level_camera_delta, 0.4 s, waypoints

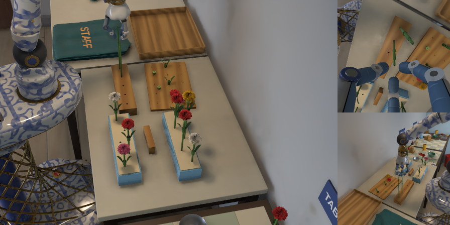R -151 965 1349, 0 100 0, 99 0 12, 20, tips 0 -18 146, 16 9 146, -15 9 146. Base. Camera 1225, 3 72 70, 100 -4 0

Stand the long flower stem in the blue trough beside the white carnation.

R499533501500500500499t500500500i499499500m501499500 B500500500
